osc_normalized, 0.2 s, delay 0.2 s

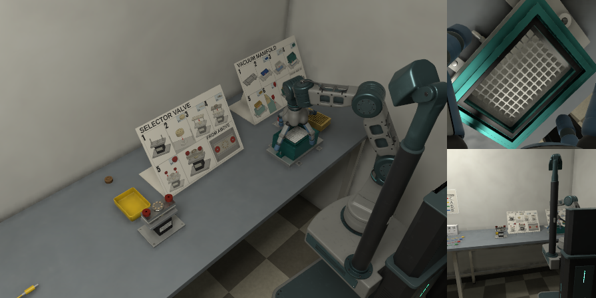R 496 -64 94, 4 -24 -97, -99 -15 0, 145, tips 0 -82 157, 124 0 138, 0 82 158, -124 0 138. Base. Camera -357 909 1131, 61 -43 -67, -57 -82 1

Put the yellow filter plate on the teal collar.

[0.034, -0.068, 0.166, 0.000, 0.000, 0.000, -0.81, 0.000, 0.000, 0.000, 0.000, 0.000, 0.000, 0.000, 0.000, 0.000, 0.000, 0.000, 0.000, 0.000, 0.000, 0.000]
